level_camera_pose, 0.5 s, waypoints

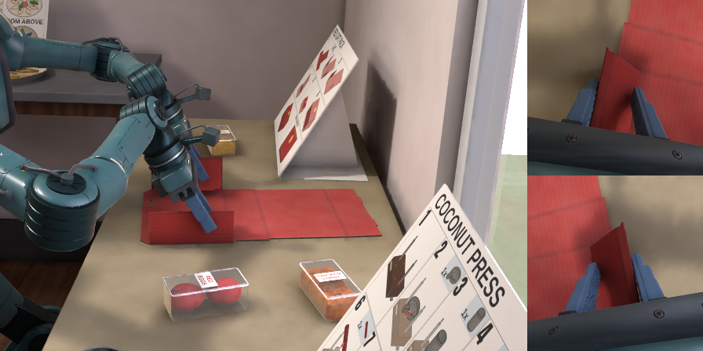R -78 529 1182, 50 86 7, 12 1 -99, 40. L -107 528 1414, 50 86 7, 13 0 -99, 41. Base. Camera 574, 1 35 94, 100 -3 0
R480632546550586507512501401040 L473632604550586507513500401041 B500500500

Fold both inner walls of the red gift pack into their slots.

R480637547546589501512494401024 L474637602545588511513506401024
